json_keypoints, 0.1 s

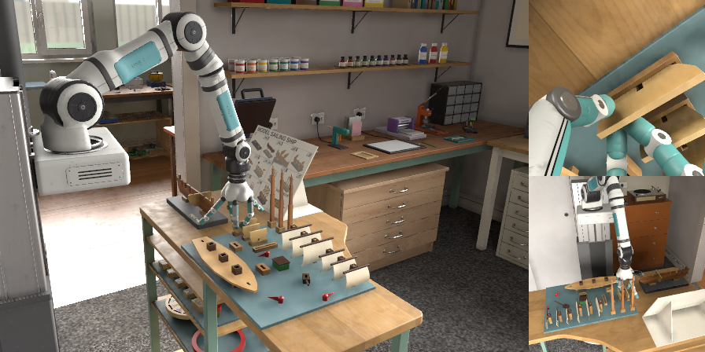R 545 142 54, 0 0 -100, 9 -100 0, 17, tips 0 -17 147, 113 -37 129, 10 13 146, -10 13 147, -112 -36 130. Base. Camera -27 -1207 703, 42 85 -31, 90 -44 2
{"arm": {"points": [544.7, 141.9, 174.3, 542.9, 160.6, 54.3, 546.2, 123.5, 54.3], "thumb": [0.0, -16.9, 146.6], "index": [112.9, -36.8, 129.1], "middle": [9.6, 13.5, 146.4], "ring": [-9.7, 13.3, 146.6], "little": [-111.6, -36.2, 130.4]}, "base": [0.0, 0.0, 0.000]}

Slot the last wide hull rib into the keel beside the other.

{"arm": {"points": [544.9, 141.5, 171.9, 543.1, 160.5, 52.0, 546.4, 123.1, 51.9], "thumb": [0.0, -17.4, 146.2], "index": [113.2, -37.0, 128.8], "middle": [9.3, 13.2, 146.9], "ring": [-10.4, 13.2, 146.9], "little": [-113.6, -36.8, 128.3]}}
